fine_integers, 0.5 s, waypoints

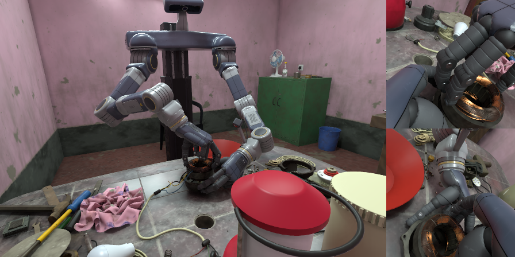R 552 -145 81, 0 0 -100, 50 87 0, 71, tips 15 4 125, 24 89 126, 6 89 126, -10 42 57, -22 42 52. L 563 -132 28, -45 -72 -53, -85 53 -1, 95, tips 16 10 124, 24 -104 123, 6 -94 125, -11 -43 56, -22 -42 51. Camera 1085 -375 369, -89 35 -29, 38 93 -3
55197,-14508,8145,8134,30340,6,7051,1469,369,12454,2353,8927,12574,603,8913,12558,-1010,4230,5735,-2196,4162,5181,56257,-13230,2761,10556,-19235,5900,9471,1613,1047,12358,2409,-10443,12348,589,-9406,12519,-1056,-4311,5572,-2213,-4199,5076

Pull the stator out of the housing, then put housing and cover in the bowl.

49816,-16860,9511,2284,31325,25,5605,1777,5020,11553,2153,6627,12374,601,6549,12064,-1010,4330,5635,-2161,4171,5169,56232,-13262,2790,10638,-19148,5919,9600,1567,1432,12302,2455,-10857,12343,588,-9837,12542,-1030,-4294,5575,-2147,-4113,5166
